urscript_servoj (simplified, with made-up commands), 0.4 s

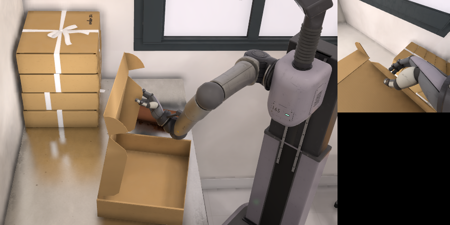R joints 99 -3 -29 111 -105 -96 -61, 386 -449 280, 74 -45 49, -60 -78 20, 22, tips 13 23 105, 20 57 105, 5 57 105, -8 34 56. Torso joints 828. Camera 1465 542 1409, -61 -48 -63, -65 76 5
servoj([1.7275, -0.0474, -0.5029, 1.9457, -1.8246, -1.6789, -1.0672])
rq_move(186)
set_thumb([0.013, 0.023, 0.105])
set_index([0.020, 0.057, 0.105])
set_middle([0.005, 0.057, 0.105])
set_ring([-0.008, 0.034, 0.056])
set_torso([0.828])

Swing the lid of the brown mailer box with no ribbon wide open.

rq_move(225)
set_thumb([0.013, 0.029, 0.104])
set_index([0.020, 0.049, 0.105])
set_middle([0.005, 0.049, 0.105])
